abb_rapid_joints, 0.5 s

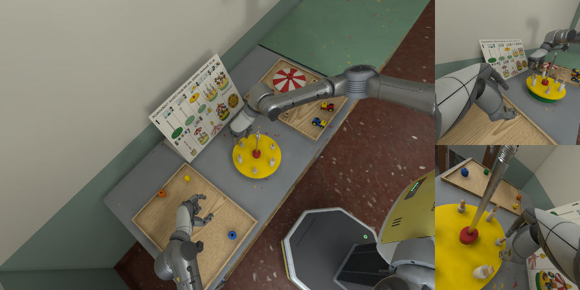R joints 52 30 -56 89 69 -57 -15, 664 -4 97, 0 1 -100, 30 95 1, 21, tips 14 24 134, 16 77 136, 7 46 73, -11 46 66. L joints 18 70 -26 106 115 -41 -7, 568 314 173, -15 -64 -75, -89 41 -18, 31, tips 13 -18 134, 17 -84 135, 7 -47 80, -11 -44 71. Torso joints 821. Base. Camera 340 355 1013, 38 -26 -89, -75 -65 -13
T_ROB_R: MoveAbsJ [52.5,30.1,-56.2,89.1,69.0,-57.1,-14.8], vmax, fine, tool0;
T_ROB_R: g_MoveTo 21.0;
T_ROB_R: Set_thumb [14.2,24.3,134.1];
T_ROB_R: Set_index [15.9,76.7,135.7];
T_ROB_R: Set_middle [7.3,46.1,72.9];
T_ROB_R: Set_ring [-10.6,45.5,65.6];
T_ROB_L: MoveAbsJ [18.4,70.4,-26.0,105.8,115.5,-41.2,-7.4], vmax, fine, tool0;
T_ROB_L: g_MoveTo 31.3;
T_ROB_L: Set_thumb [13.2,-17.8,134.1];
T_ROB_L: Set_index [16.7,-83.8,135.2];
T_ROB_L: Set_middle [7.0,-47.0,79.8];
T_ROB_L: Set_ring [-10.7,-43.5,71.4];
Set_torso [820.6];
Set_base [0.0,0.0,0.0];

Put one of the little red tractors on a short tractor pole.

T_ROB_R: MoveAbsJ [46.6,37.5,-51.7,92.8,59.4,-55.5,0.5], vmax, fine, tool0;
T_ROB_R: g_MoveTo 50.7;
T_ROB_R: Set_thumb [10.6,3.0,134.2];
T_ROB_R: Set_index [15.9,97.4,135.7];
T_ROB_R: Set_middle [6.6,46.9,80.0];
T_ROB_R: Set_ring [-10.6,43.5,70.6];
T_ROB_L: MoveAbsJ [18.4,70.4,-26.0,105.7,115.5,-41.2,-7.5], vmax, fine, tool0;
T_ROB_L: g_MoveTo 31.5;
T_ROB_L: Set_thumb [13.5,-17.9,134.1];
T_ROB_L: Set_index [16.7,-83.9,135.9];
T_ROB_L: Set_middle [7.0,-47.0,79.9];
T_ROB_L: Set_ring [-10.7,-43.5,71.5];
